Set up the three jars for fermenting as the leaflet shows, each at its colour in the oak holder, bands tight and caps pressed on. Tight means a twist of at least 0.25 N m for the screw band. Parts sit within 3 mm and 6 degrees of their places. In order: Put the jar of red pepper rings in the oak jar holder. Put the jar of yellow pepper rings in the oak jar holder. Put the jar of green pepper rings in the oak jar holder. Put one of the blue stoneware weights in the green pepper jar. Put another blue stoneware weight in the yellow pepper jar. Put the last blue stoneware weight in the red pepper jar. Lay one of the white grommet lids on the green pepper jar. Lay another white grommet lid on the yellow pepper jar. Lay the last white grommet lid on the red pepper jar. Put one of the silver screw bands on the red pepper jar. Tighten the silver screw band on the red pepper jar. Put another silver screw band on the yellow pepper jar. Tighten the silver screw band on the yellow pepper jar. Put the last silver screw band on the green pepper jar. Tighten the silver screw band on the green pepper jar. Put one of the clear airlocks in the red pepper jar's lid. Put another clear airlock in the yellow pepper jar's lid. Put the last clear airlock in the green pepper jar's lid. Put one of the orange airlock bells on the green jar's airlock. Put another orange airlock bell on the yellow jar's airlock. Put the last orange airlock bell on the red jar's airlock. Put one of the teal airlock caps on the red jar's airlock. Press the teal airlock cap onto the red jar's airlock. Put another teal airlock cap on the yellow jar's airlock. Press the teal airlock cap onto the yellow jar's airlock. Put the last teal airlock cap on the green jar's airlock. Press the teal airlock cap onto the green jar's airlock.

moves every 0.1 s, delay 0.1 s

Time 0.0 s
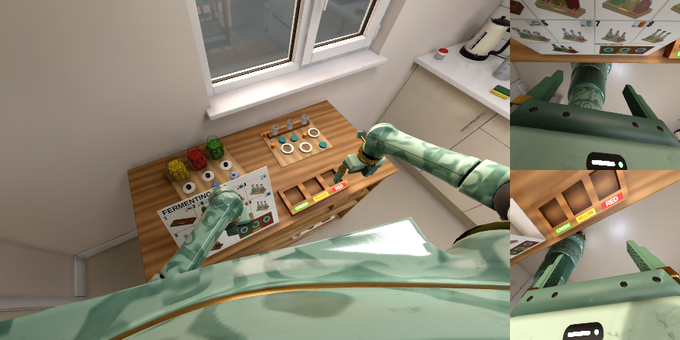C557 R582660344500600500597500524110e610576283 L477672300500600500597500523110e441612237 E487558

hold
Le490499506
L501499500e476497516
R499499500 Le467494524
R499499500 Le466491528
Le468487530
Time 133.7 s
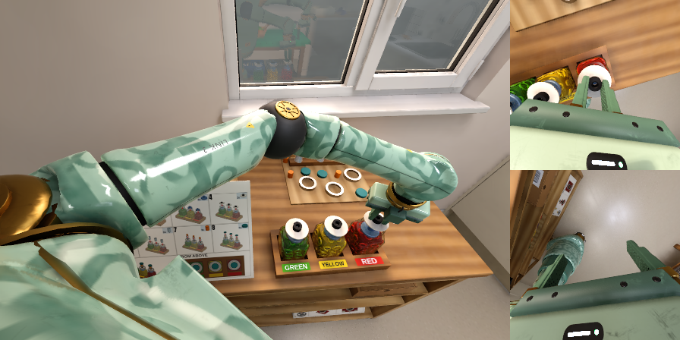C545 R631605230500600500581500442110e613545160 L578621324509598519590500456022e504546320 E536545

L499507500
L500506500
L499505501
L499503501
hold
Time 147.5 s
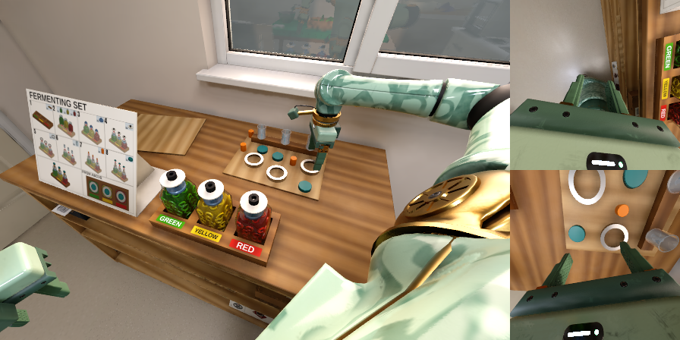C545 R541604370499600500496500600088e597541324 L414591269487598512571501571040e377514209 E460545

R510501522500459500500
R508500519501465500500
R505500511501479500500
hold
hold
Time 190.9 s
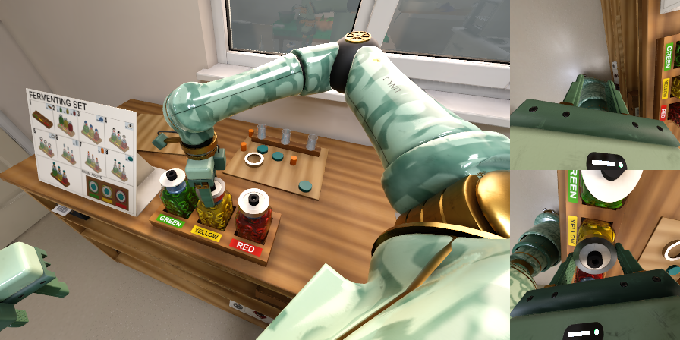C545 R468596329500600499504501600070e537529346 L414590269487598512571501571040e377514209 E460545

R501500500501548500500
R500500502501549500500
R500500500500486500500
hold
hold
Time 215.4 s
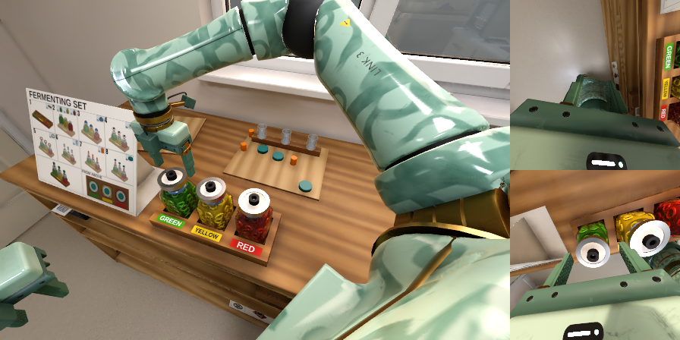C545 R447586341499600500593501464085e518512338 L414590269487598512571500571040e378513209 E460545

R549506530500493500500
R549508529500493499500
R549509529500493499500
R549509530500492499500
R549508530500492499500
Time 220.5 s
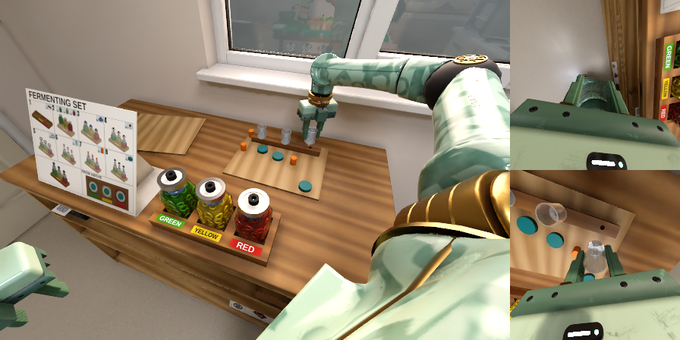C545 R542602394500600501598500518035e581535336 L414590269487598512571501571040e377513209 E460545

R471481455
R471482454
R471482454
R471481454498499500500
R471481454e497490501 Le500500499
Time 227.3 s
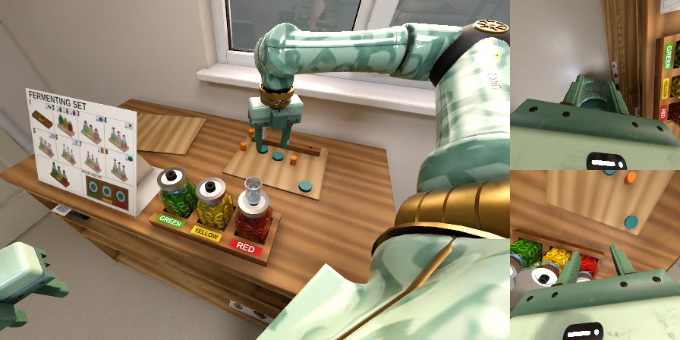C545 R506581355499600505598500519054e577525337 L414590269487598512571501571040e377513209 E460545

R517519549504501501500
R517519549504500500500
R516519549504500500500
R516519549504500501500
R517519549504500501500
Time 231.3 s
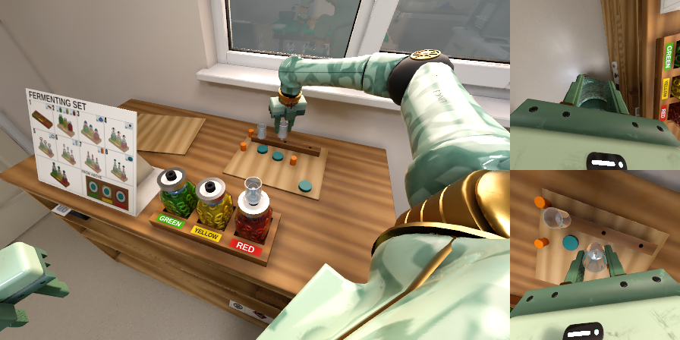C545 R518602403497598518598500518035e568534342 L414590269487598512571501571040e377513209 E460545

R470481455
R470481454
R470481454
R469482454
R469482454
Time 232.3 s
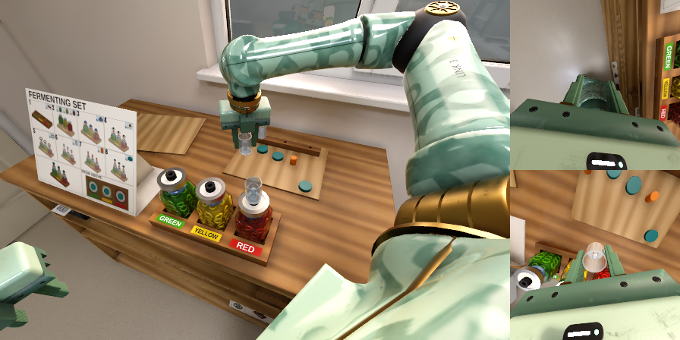C545 R486582356497598518598500519035e561519342 L414590269487598512571501571040e377513209 E460545

R470482455
R471482456
R473486459
R477492465
R485502477
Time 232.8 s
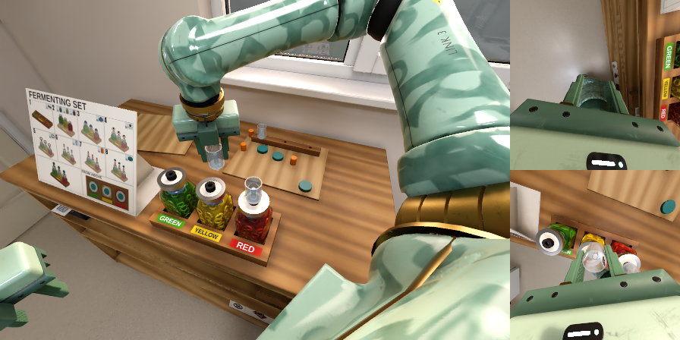C545 R471574334497598517598499519035e544507340 L414590269487598512571501571040e377513209 E460545

R492511488
R498510496
hold
hold
hold
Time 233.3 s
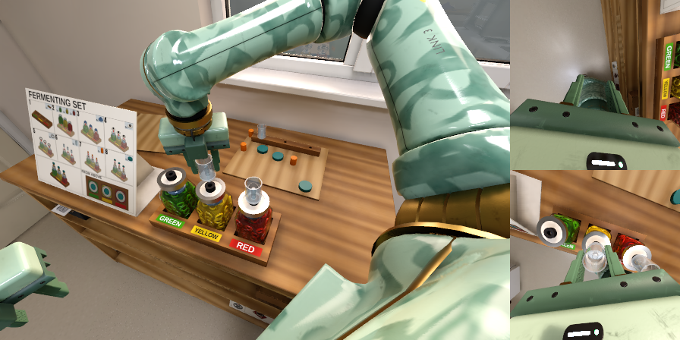C545 R468577329497599517598500519035e537506339 L414590269487598512571501571040e377513209 E460545

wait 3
R500501499
R500503499
R500505498
R500505499
R500505499
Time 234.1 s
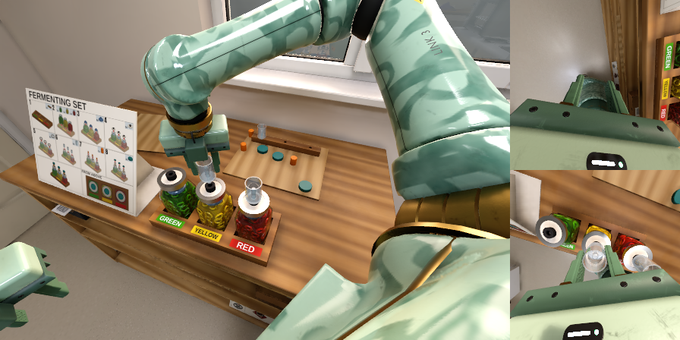C545 R468578329497599517598500519035e537506339 L414590269487598512571501571040e377513209 E460545

R500505500
R500505500
R501505499
R501506499
R500507500
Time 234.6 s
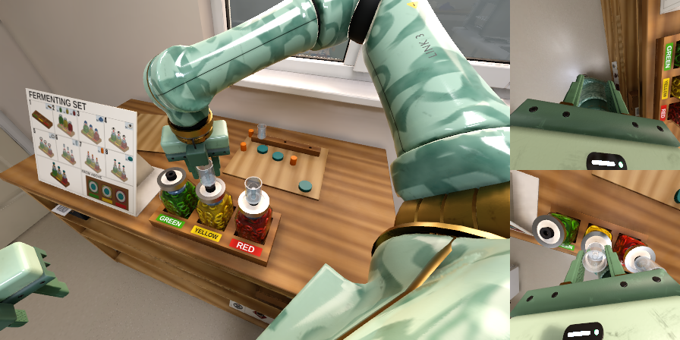C545 R468581329497599517598500519035e536508340 L414590269487598512571501571040e377513209 E460545

R500505500
R501505500
R501505499
R500504499
R500502500
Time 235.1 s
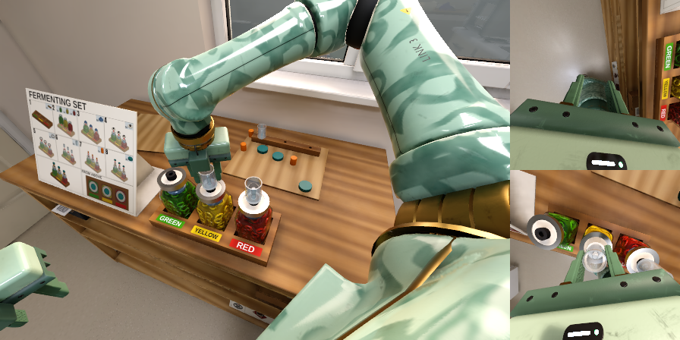C545 R468584329497599517598500519035e536510341 L414590269487598512571501571040e377513209 E460545

hold
hold
hold
R500500500
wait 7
R500500500500500500519
hold
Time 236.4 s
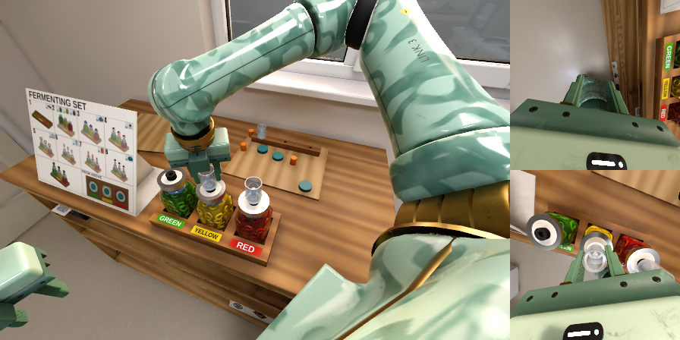C545 R468584329497599517598500519040e536510341 L414590269487598512571501571040e377513209 E460545

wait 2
R501499499
hold
R500496500
R500484500
R501472502
R506468512501499501500
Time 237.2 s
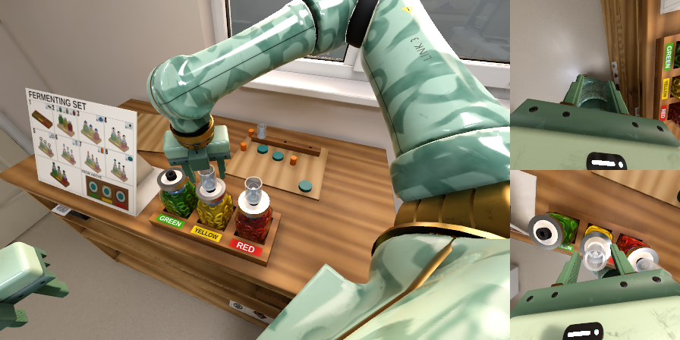C545 R468582329497599517598500519054e536508340 L414590269487598512571501571040e377513209 E460545

R511473524502498501500
R516491537503497500500
R519508545504497500500
R520517547505496501500
R520518547505496501500
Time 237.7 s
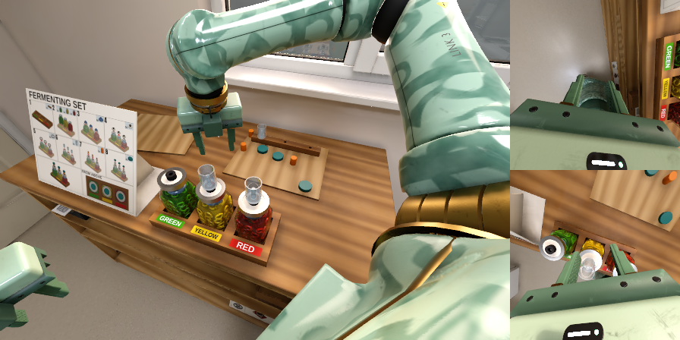C545 R474573344495598520597500523054e548509340 L414590269487598512571501571040e377513209 E460545

R520519546505496501500
R519519547505496501500
R519519547506496502500
R519519546506496502500
R519519546505496502500
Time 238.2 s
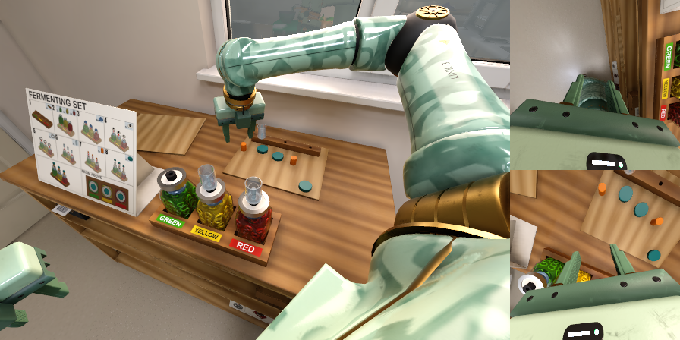C545 R484583369491596528595500530054e560522342 L414590269487598512571501571040e377513209 E460545

R519519547505496502500
R519519547505497502500
R519518547505497502500
R519518546506496502500
R518517545506496502500
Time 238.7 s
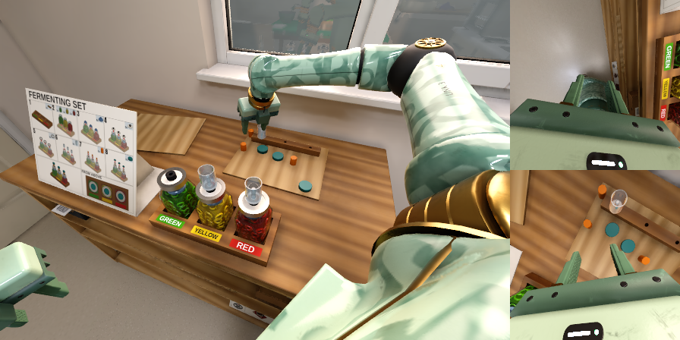C545 R494594394486593535593500536054e566531342 L414590269487598512571501571040e377513209 E460545

R516515540505496502500e495508503
R513513534504497502500
R509510526503498501500
R506507518502499501500
R503503509502499501500
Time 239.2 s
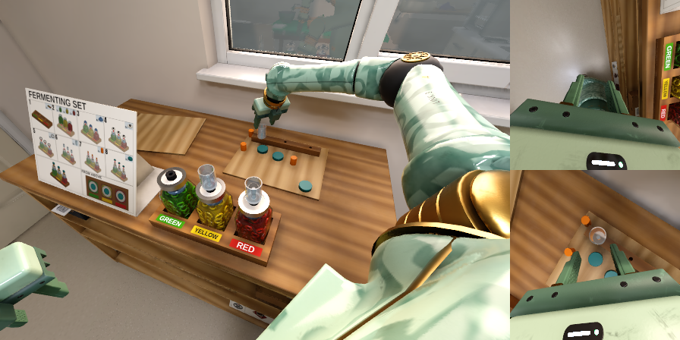C545 R503602414482590540591500542054e564536343 L414590269487598512571501571040e377513209 E460545

hold
hold
hold
hold
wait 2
R497509505
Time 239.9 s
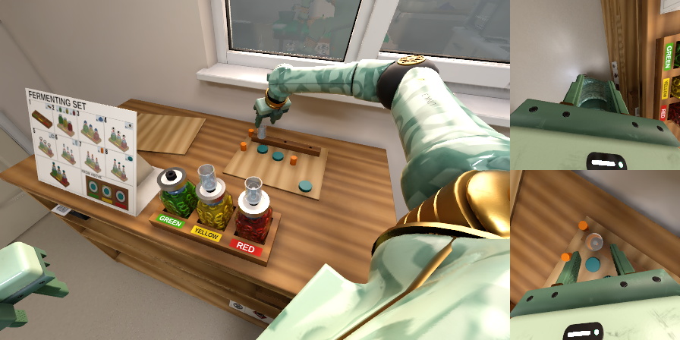C545 R503602416480589541590500543054e564537343 L414590269487598512571501571040e377513209 E460545

R495519510
R494524512
R495523511
R496518508
R498513505
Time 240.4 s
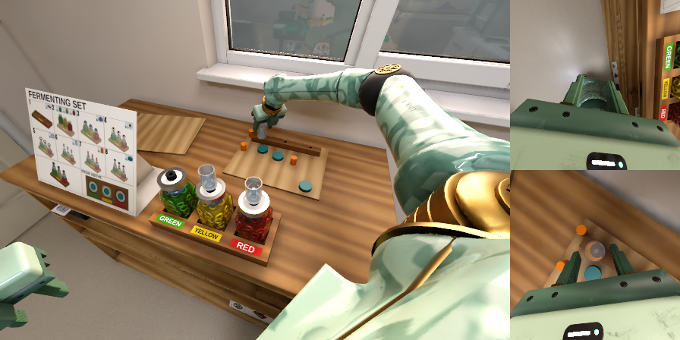C545 R501612421480589541590500543054e557542345 L414590269487598512571501571040e377513209 E460545

R499506503
hold
hold
hold
R500500500500500500476
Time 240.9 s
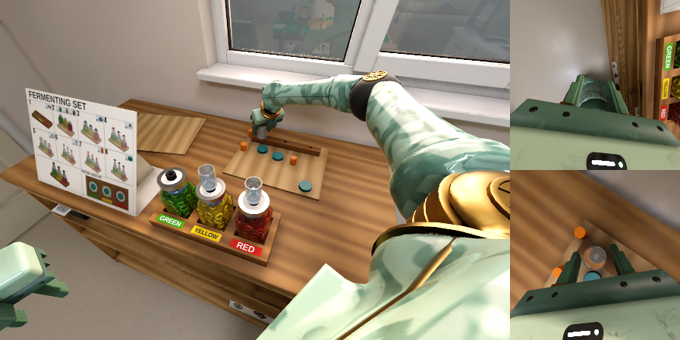C545 R500615422480589541590500543054e554544346 L414590269487598512571501571040e377513209 E460545

hold
hold
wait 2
R501499499500500500495
hold
hold
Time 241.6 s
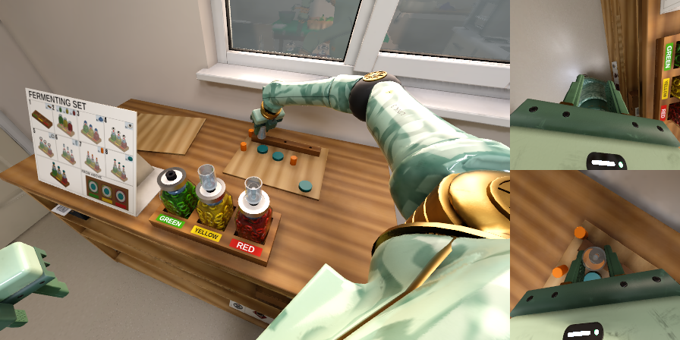C545 R500615422480589541590500543035e554544346 L414590269487598512571501571040e377513209 E460545

hold
R499484499
R496469496
R487464482500498500500
R478470467500497500500e511479498
R472476459499496500500
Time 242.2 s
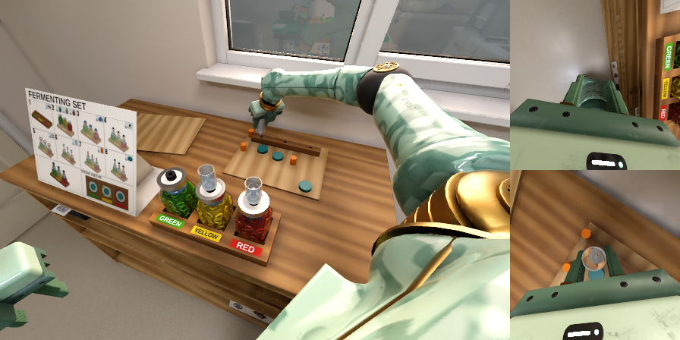C545 R498605419480589541590500544035e557539345 L414590269487598512571501571040e377513209 E460545

R469480456499496500500
R468482455499496500500
R468482455500495500500
R468482455500495500500
R468481455499496500500e487485501
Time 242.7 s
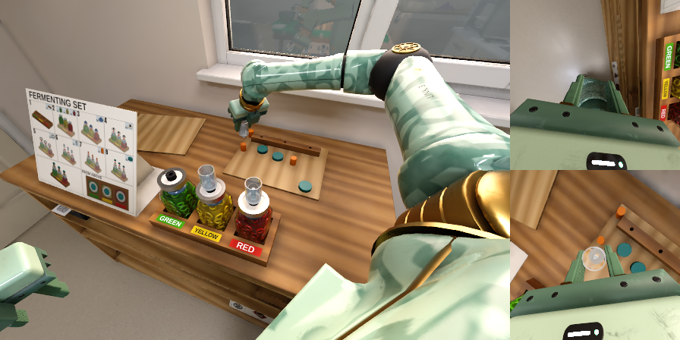C545 R482595397477589540587500550035e559532344 L414591269487598512571501571040e377513209 E460545

R468481455499496500500e484484501
R468482455499495500500e480485501
R468481455499495500500e478483500
R469481455500496500500
R469482455500496500500
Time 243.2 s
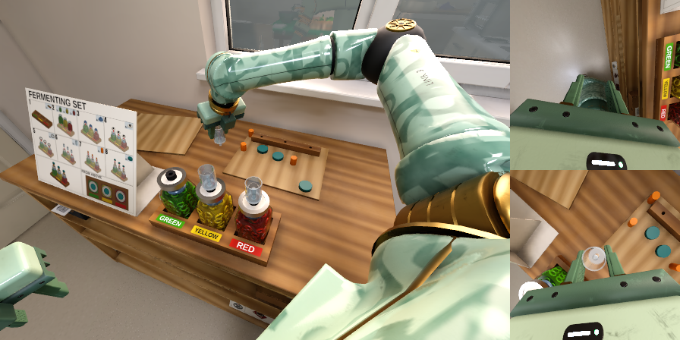C545 R465584373474589537582500557035e550523345 L414590269487598512571501571040e377513209 E460545

R469482456500496500500
R469481456499496500500
R470482457499495500500
R472486460500496500500
R476491466500497500500
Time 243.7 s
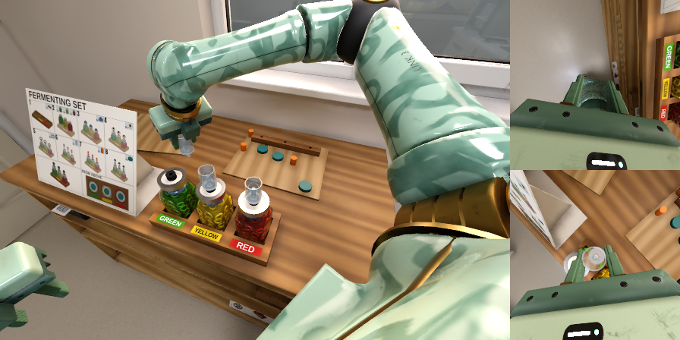C545 R448575350471589535578500563035e535514342 L414590269487598512571501571040e377513209 E460545

R484502477
R492511489500499501500
R498510496500499501500
hold
hold
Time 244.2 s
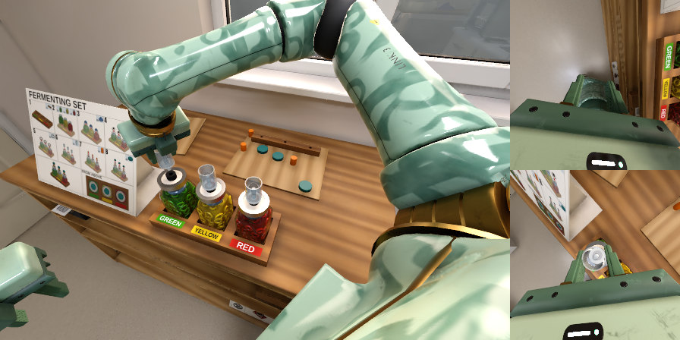C545 R441576339470589534576500565035e526513340 L414590269487598512571501571040e377513209 E460545

hold
hold
hold
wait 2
R500501500
R500503499
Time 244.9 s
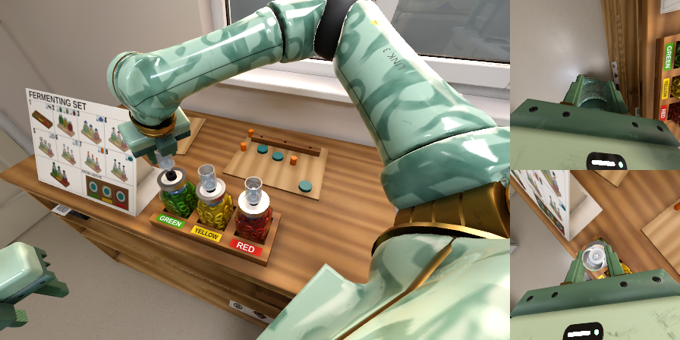C545 R441576339470589534576500566035e526513341 L414590269487598512571501571040e377513209 E460545

R500505499
R500505499
R500505499
R500505499
R501505499
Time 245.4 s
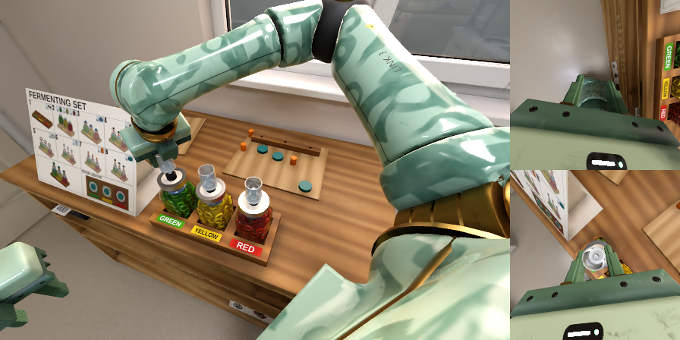C545 R441579339470589534576500565035e525514341 L414590269487598512571501571040e377513209 E460545

R501505500
R500507500
R500506500
R500505500
R501505500
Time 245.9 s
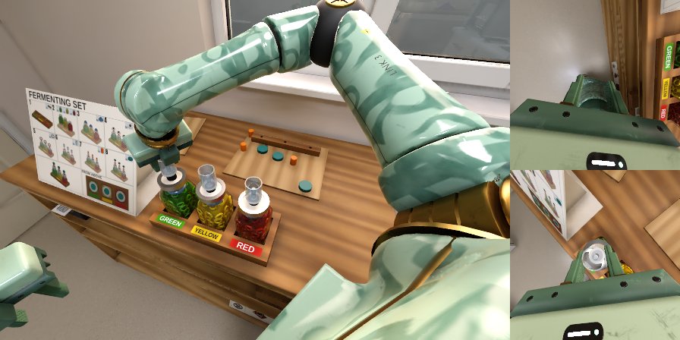C545 R441582339470589534576501565035e525516341 L414590269487598512571501571040e377513209 E460545

R501505500
R500504500
hold
hold
hold
R500500500
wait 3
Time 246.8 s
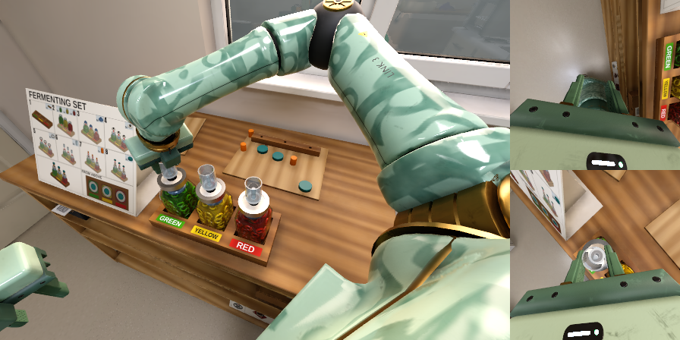C545 R441584339470589534576500566035e524517341 L414590269487598512571501571040e377513209 E460545

R500500500500500500520
hold
hold
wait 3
R501494500
R501479500
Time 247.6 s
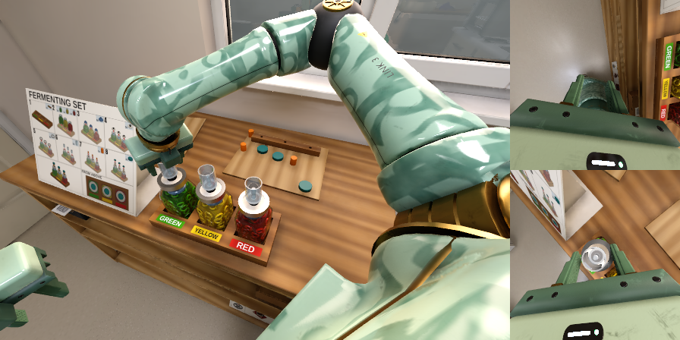C545 R441584339470589534576500566055e524517341 L414590269487598512571501571040e377513209 E460545

R503467503
R508463513499500499500
R516473524498500498500
R523495535497500497500
R527516541496501497500
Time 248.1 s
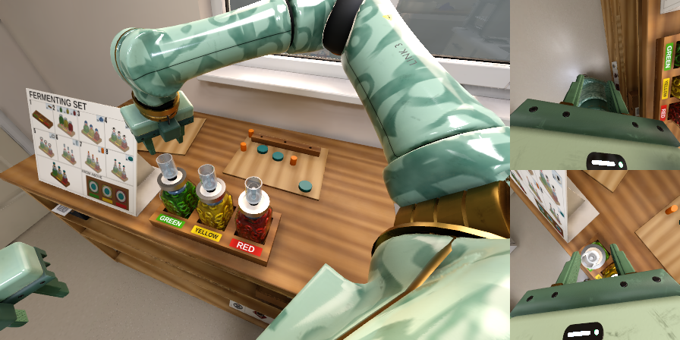C545 R444570344471590533576500566055e531511341 L414590269487598512571501571040e377513209 E460545

R528526543496501497500
R528528542496500496500
R528528541496500496500
R527528541496501496500
R527528541497501496500
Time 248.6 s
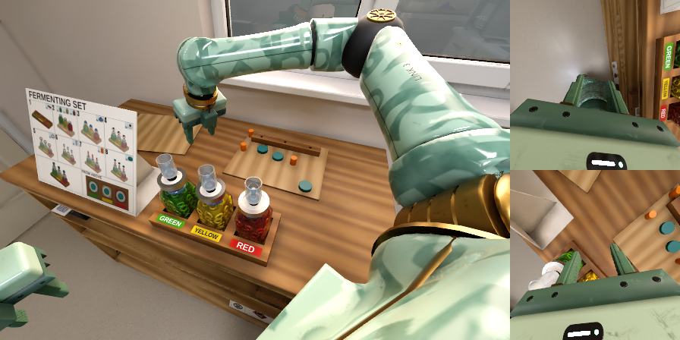C545 R459582367477594526576501565055e543523345 L414590269487598512571501571040e377513209 E460545

R527528541497500497500
R528527541497500497500
R528527541496501497500
R527527541496501496500e493514501
R525527539497500496500
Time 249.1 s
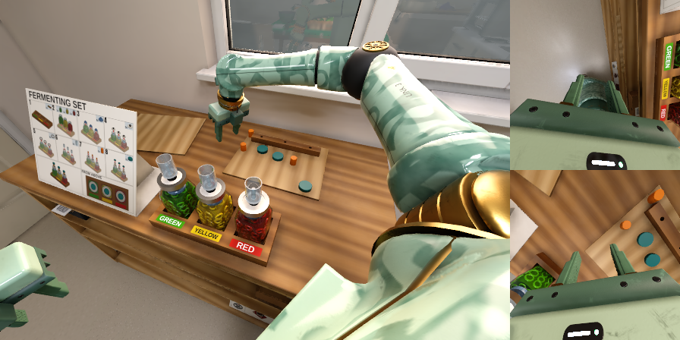C545 R473597389483597519576501565055e546533346 L414590269487598512571501571040e377513209 E460545

R522524534498500497500
R517522526498500498500
R511520518499500498500
R505516510
R502508503
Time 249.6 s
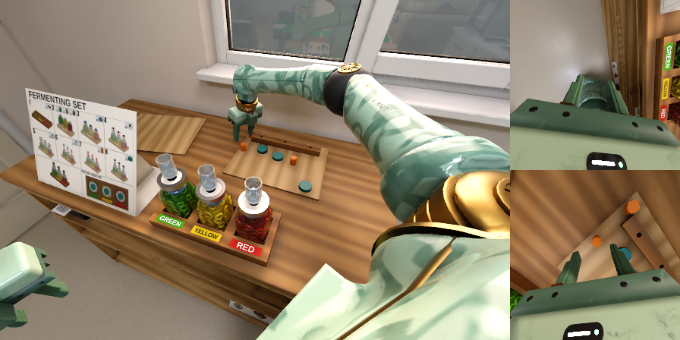C545 R484610405489599513576500565055e539542346 L414590269487598512571501571040e377513209 E460545

R501501500
hold
hold
hold
hold
hold
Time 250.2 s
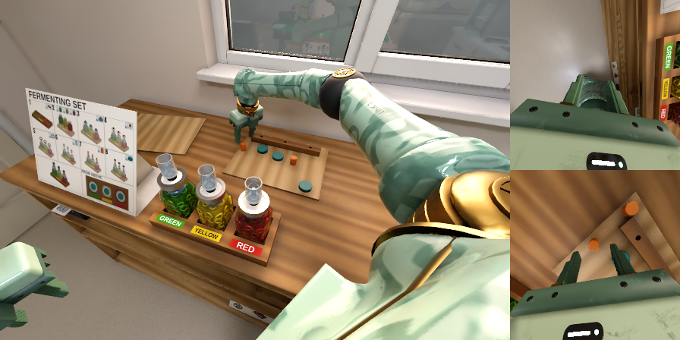C545 R484613406489598513576500565055e538543346 L414590269487598512571501571040e377513209 E460545

R498508501500500500486
R495517502
R495519501
R497513501
R500507500
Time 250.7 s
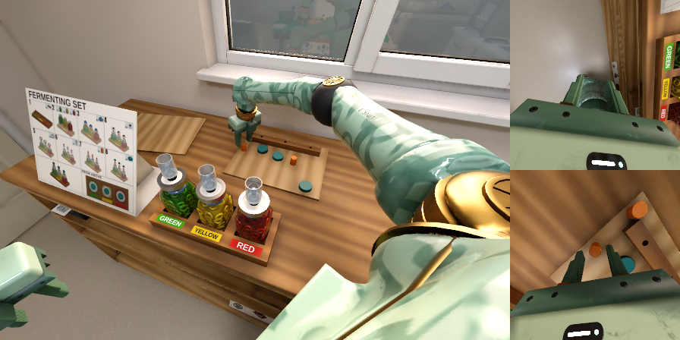C545 R483619407489599513576500565041e535546346 L414590269487598512571501571040e377513209 E460545

hold
hold
hold
R500499500500500500479
hold
hold
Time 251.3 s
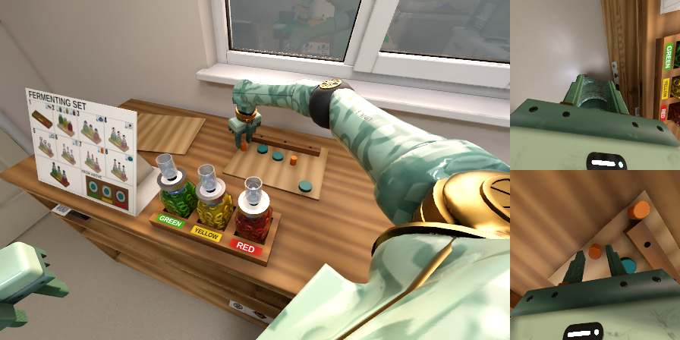C545 R483620407489598513576500565024e534548346 L414590269487598512571501571040e377513209 E460545

hold
hold
R500499499500500500496
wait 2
R500484498
R498467495
R493457487e513473502
R487455478e511471501
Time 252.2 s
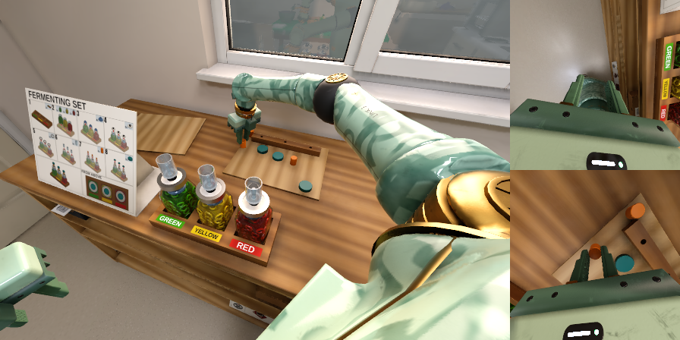C545 R482613406489598514576500565022e536544346 L414590269487598512571501571040e377513209 E460545

R482458469499500500500e510473500
R479463463e507476499
R476469459
R474471457
R474473456
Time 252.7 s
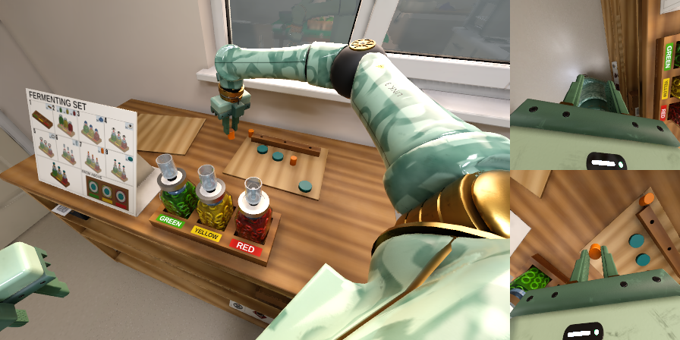C545 R473593390489598514576500564022e541531346 L414591269487598512571501571040e377513209 E460545

R474474455
R474474455
R474474456
R474473455499499500500e482477492
R474473455e478474490
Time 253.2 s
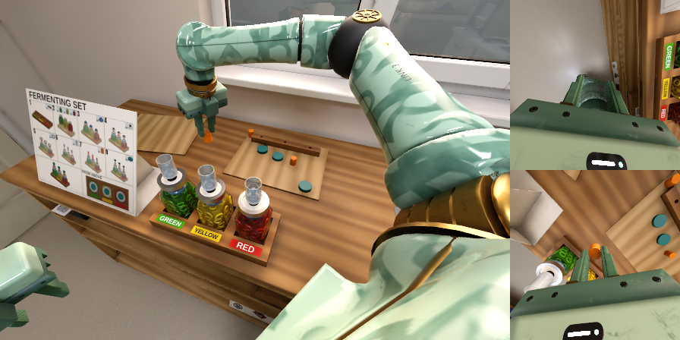C545 R459579367489598514576500564022e536521344 L414591269487598512571501571040e377513209 E460545

R474474456e478477489
R475475457
R477479461
R481485466
R487498477
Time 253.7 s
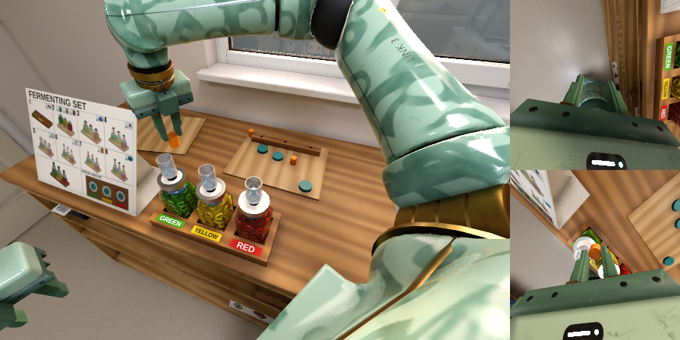C545 R446566344489599513576500565022e524508338 L414590269487598512571501571040e377513209 E460545

R493509488
R498509496
hold
hold
hold
